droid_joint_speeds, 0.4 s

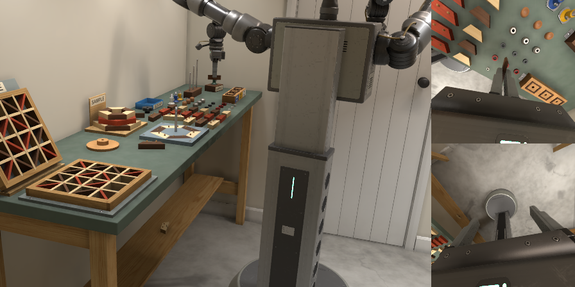R joints 134 21 -99 129 -68 36 -158, 366 -120 303, 0 0 -100, 0 -100 0, 110. L joints 8 114 -20 120 -69 15 59, 304 577 167, 0 0 -100, 85 53 1, 6. Torso joints 770. Base. Camera -1613 -396 505, 85 42 -30, 46 -89 5

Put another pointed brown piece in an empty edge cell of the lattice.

[0.00, 0.00, 0.00, 0.01, 0.00, 0.00, 0.01, 0.00, 0.80, 0.42, -1.17, 0.26, 0.36, -0.02, -0.84, 1.00, 0.000, 0.000, 0.000, 0.000]
